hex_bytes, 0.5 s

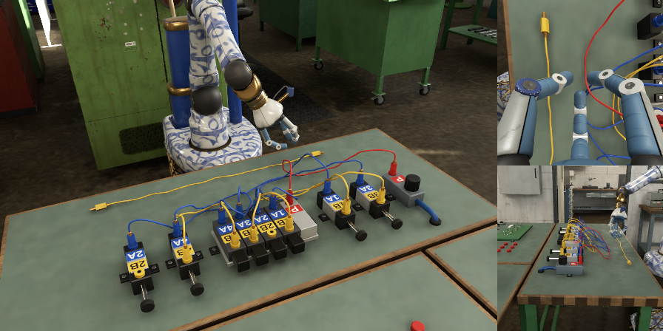R 98 585 1070, 55 83 5, -11 13 -99, 22, tips 0 -19 147, 16 10 146, -16 10 146. Base. Camera 701, -2 53 85, 100 3 0

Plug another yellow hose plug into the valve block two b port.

7D163B9519787F4D61D9B800800800800800800800800800800800800
